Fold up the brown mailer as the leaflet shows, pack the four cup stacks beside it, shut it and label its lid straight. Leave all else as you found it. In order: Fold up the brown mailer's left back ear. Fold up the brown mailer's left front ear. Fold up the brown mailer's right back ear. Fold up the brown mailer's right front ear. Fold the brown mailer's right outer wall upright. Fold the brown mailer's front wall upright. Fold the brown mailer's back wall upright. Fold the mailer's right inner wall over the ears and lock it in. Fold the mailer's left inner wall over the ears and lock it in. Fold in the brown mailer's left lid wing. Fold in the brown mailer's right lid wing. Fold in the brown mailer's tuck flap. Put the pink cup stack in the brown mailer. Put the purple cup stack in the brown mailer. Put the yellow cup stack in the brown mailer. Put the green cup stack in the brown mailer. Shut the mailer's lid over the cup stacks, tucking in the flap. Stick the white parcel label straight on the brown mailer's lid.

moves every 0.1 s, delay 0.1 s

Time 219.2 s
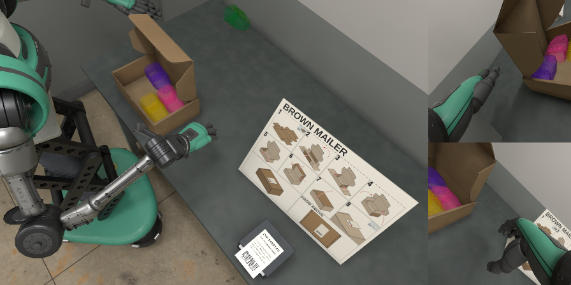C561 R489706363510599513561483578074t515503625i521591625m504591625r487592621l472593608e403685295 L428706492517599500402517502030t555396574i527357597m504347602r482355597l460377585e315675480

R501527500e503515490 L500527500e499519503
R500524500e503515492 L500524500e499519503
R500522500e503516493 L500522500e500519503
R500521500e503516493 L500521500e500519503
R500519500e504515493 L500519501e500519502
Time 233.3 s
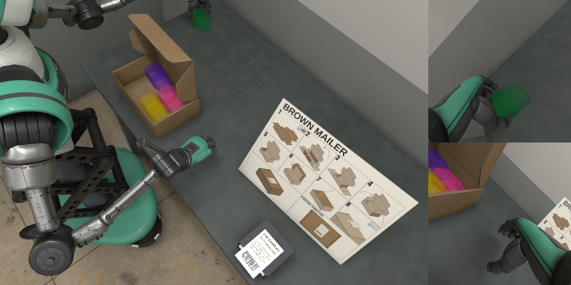C561 R489724363510599514561483578074t515503625i521591625m504591625r487592621l472593608e406698287 L490722530501600501414501449041t515491624i515415626m506456564r490459557l478459552e391687486

L490466494500503499500
L483476489500505499500
L472491483500507498500r499499499
L464501478500509497500e458522506
L457510475500511497500
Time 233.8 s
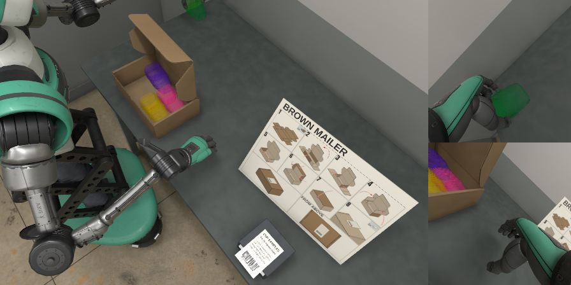C561 R489724363510599514561483578074t515503625i521591625m504591625r487592621l472593608e406698287 L483707525503600502411503455041t515491624i515415626m506456563r490458556l478458551e385689489

L454514473500512497500
L453517472500513497500
L453517471500513497500
L453517471501512497500
L452517471501512497500
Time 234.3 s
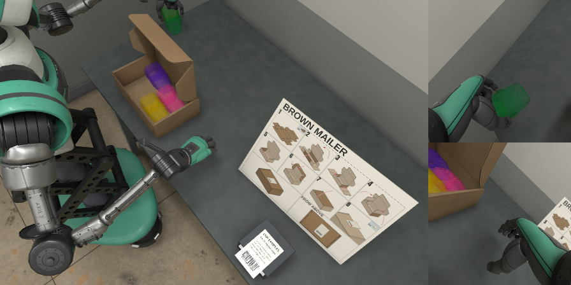C561 R489724363510599514561483578074t515503625i521591625m504591625r487592621l472593608e406698287 L460713511510600502404510474041t515491624i515415626m506456563r490458556l478458551e356700489

L452517472500513497500
L452517472500513497500e443502478
L453517472500512496500
L456516473500511497500
L472509483500507498500
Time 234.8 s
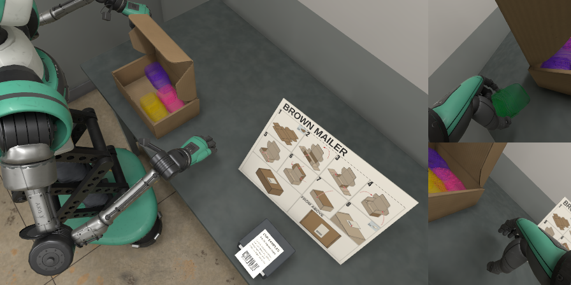C561 R489724363510599514561483578074t515503625i521591625m504591625r487592621l472593608e406698287 L435722496516599501401516496041t515491624i515415626m506456563r490458556l478458551e325702479

L489504494500503500500
hold
Lt502488499r500499500
hold
hold
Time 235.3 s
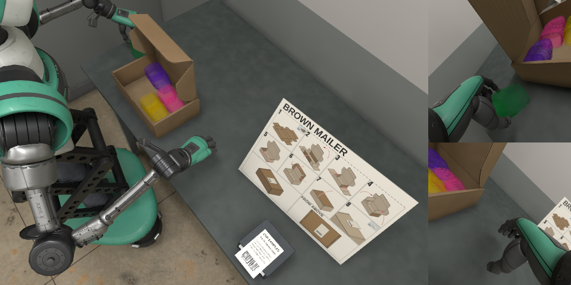C561 R489724363510599514561483578074t515503625i521591625m504591625r487592621l472593608e406698287 L429724492518598500402518503041t515491624i515415626m506456563r490458556l478458551e317700475

R500497499e500496498 L499497500
R500491499e501488496 L500491500e497488503
R500482500e502478495 L500482500500500499500e496477506
R500475500e503472494 L500475500e496471507
R499471500500500499500e503471494 L499471500e497469508
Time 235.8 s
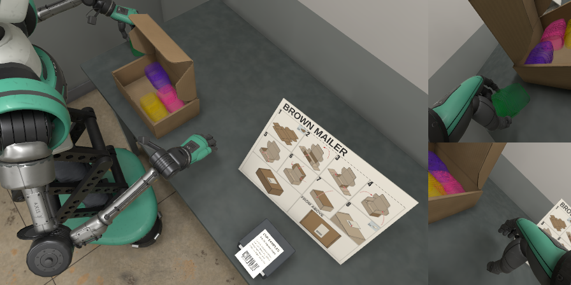C561 R489720363510598514561483578074t515503625i521591625m504591625r487592621l472593608e407693285 L429720492518598500402518503041t516491624i515414626m506456563r490457556l478458551e316696476

R499475500e502473495 L499474500t499488500e498471507
R500479500e502475497 L500478500e498474505
R501481500e502476498 L500481500e498475503
R501481500e502476498 L500481500e498474504
R500483500500500501500e501476497 L500484500e498474504
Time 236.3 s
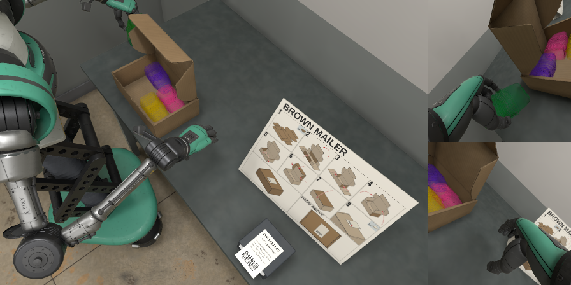C561 R489707363511598514560482578074t515503625i521591625m504591625r487592621l472593608e408679283 L428707492518598500402518503041t515491625i515414626m506456563r490457556l478458551e315681479

R499489500e500478498 L500489500e498477503
Re500487498 Le499486502
L500500500
hold
Lt502488499
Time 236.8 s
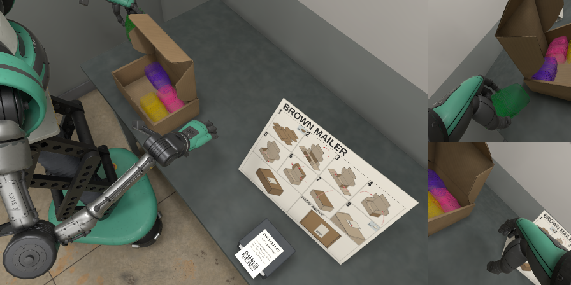C561 R489702363510599514561483578074t515503625i521591625m504591625r487592621l472593608e408671282 L428703492518598500402518503041t515491625i515414626m506456563r490457556l478458551e314672481

hold
B499499501
B494494507
B487487515
R499499497 B480479524
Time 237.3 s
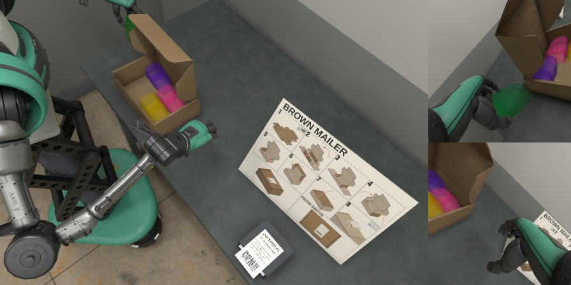C561 R489702364510599514560483578074t515503625i521591625m504591625r487592621l472593608e409671281 L428703492518598500402518502041t516491624i515414626m506456563r490457556l478458551e313672479

B475473530
B471469535
B469468537
B470469536
B473472533
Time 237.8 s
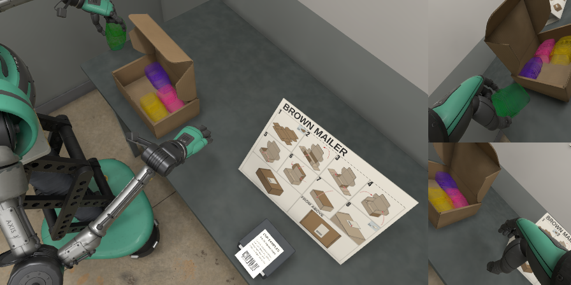C561 R485702358509598515551483584074t515503625i521591625m504591625r487592621l472593608e414671268 L410703479518598502402518492041t516491624i515414626m506456563r490457556l478458551e298672454

L500500502500500501500 B478477527
B484484519
L501501502 B492491510
Lt499488499
hold
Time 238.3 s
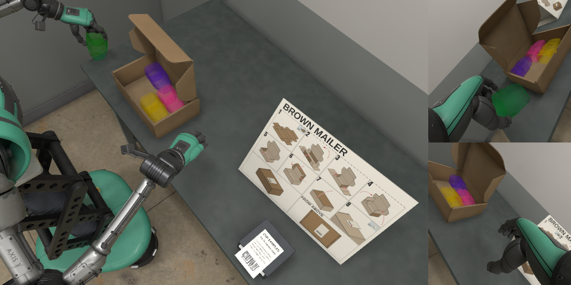C561 R482702353507598516544482588074t515503625i521591625m504591625r487592621l472593608e420671258 L397702467517598504403518483041t516491624i515414626m506456563r490457556l478458551e287672434

hold
hold
hold
hold
Lt501488500
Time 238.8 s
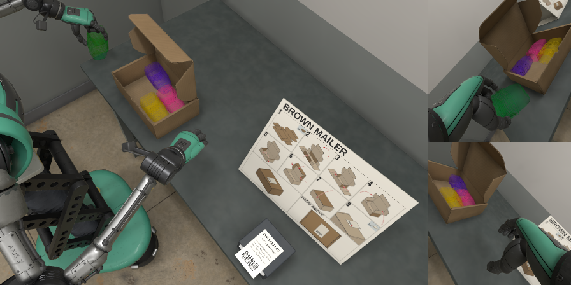C561 R483702354507599516544483588074t515503625i521591625m504591625r487592621l472593608e420671258 L397703468517598504403518483041t515491624i515414626m506456563r490457556l478458551e288672434

hold
hold
R500500500
L502499497500498501500
L509498488499492503500
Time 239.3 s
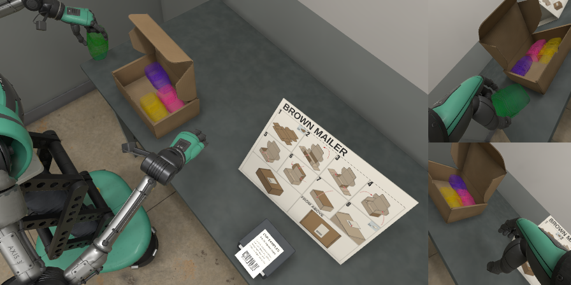C561 R483702354507599516544483588074t515503625i521591625m504591625r487592621l472593608e420671258 L397703468517598504403518483041t515491625i515414626m506456563r490457556l478458551e288672434

L517497480497486505500
L521496477497483506500
L522495476497482507500
L522495476497482507500
L522496475498483506500
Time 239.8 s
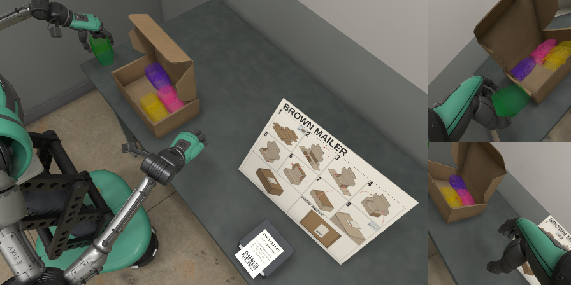C561 R483702354507599516544483588074t515503625i521591625m504591625r487592621l472593608e420671258 L404702459508600503409508460041t515491625i515414626m506456563r490457556l478458551e298679435

L525497473498486505500
L529498470499490503500
L535499466499495502500
L538501466500498501500t502488499i500512499
L537504475
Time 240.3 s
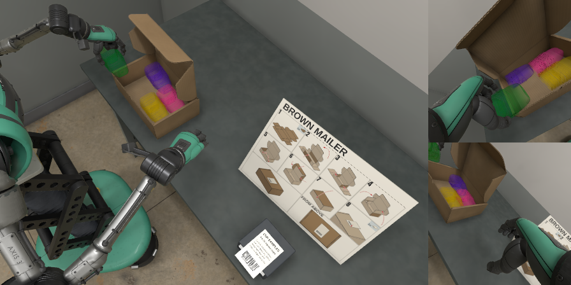C561 R483702354507599516544483588074t515503625i521591625m504591625r487592621l472593608e420671258 L418701444500600500420500440041t515491625i515414626m506456563r490457556l478458551e321688433

L532509486
L524517499
L516524506
L508530507
L503533504
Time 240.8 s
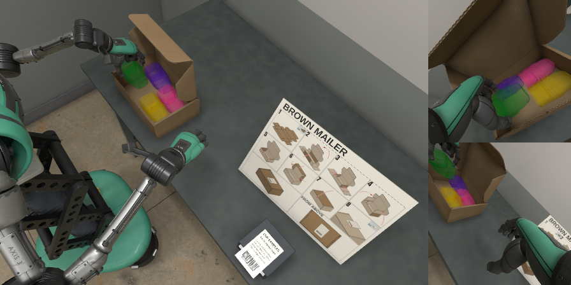C561 R483702354507598516544483588074t515503625i521591625m504591625r487592621l472593608e420671258 L433707438499600500420500440041t516491624i514415625m506456563r490457556l478458551e335690430

L501532501
L501529500t499488500
L501526499
L500523499
L500519499
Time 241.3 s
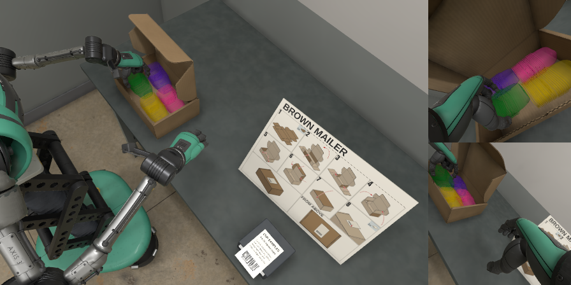C561 R483702354507598516544483588074t515503625i521591625m504591625r487592621l472593608e420671258 L435723439500600500420500440042t516492625i514415625m506456563r490457556l478458551e331692427

L499515500
L500507500
Lt500491500i501508500
Lt500497500i500502500
Lt500501500i500499500
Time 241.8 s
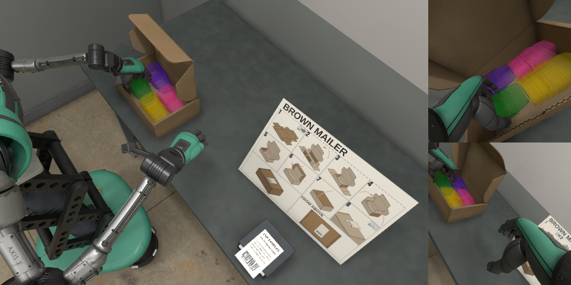C561 R483702354507598516544483588074t515503625i521591625m504591625r487592621l472593608e420671258 L435729439500600500420500440042t515492625i514415625m506456563r490457556l478458551e330692426

Lt500501500i500499500
Lt500502500i500498500
Lt500502500i500497500
Lt500504500i500496500
L500500500t500502500i500496500
hold
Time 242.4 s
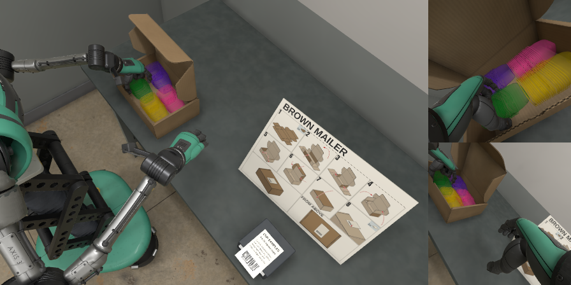C561 R483702354507598516544483588074t515503625i521591625m504591625r487592621l472593608e420671258 L435730439500600500420500440048t515496625i514410625m506456563r490457556l478458551e330692426

Lt500499500
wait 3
Li500501500
L500497500
L500487500
L501477499t500501500i500499500m500501504r500501502l500501501
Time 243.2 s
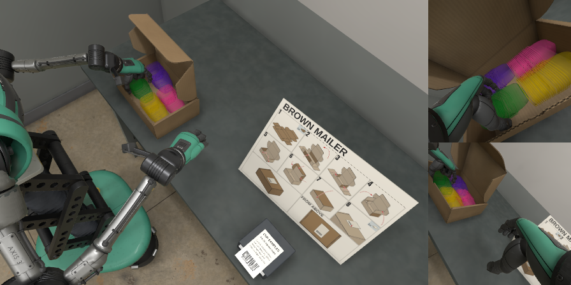C561 R483702354507598516544483588074t515503625i521591625m504591625r487592621l472593608e420671258 L435729439500600500420500440048t515496625i514410625m506456563r490457556l478458551e330692426

L501471499m500501507r500500504l501502505
L501469498m500502507r500501504l500501503
L500468498i501500500m500500506r500502506l501501506
L497468496m500500505r500502505l501501504
L489471490t500501499r500500503
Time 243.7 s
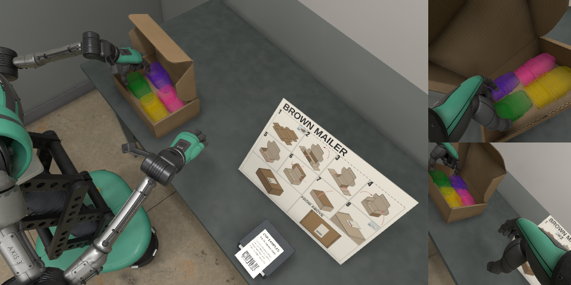C561 R483702354507598516544483588074t515503625i521591625m504591625r487592621l472593608e420671258 L435715438500600500420500440048t515496625i514409625m506457571r490458561l478460555e334691428

L480474487r500500502l500500502
L472480494r500500502l500500501
L467485505e473496509
L462491520
L460496531499501500500
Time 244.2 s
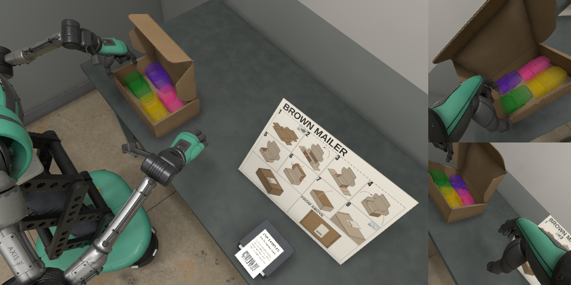C561 R483702354507598516544483588074t515503625i521591625m504591625r487592621l472593608e420671258 L424703435500600501420501440049t515497624i515409625m506457574r490459566l478461559e327691429

L463498535500504499500
L468499535501508497500
L473500533502513496500
L477501532502516495500
L479501532502517494500
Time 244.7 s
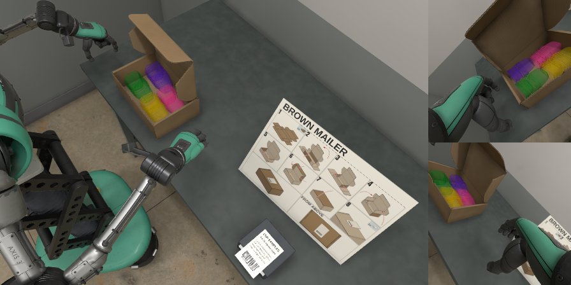C561 R483702354507598516544483588074t515503625i521591625m504591625r487592621l472593608e420671258 L406702452504600501414504450049t515497624i515409625m506457574r490459566l478461559e303682435

L480501532503517493500
L480501532503518493500
L482500529502516494500
L489499518501510496500
hold
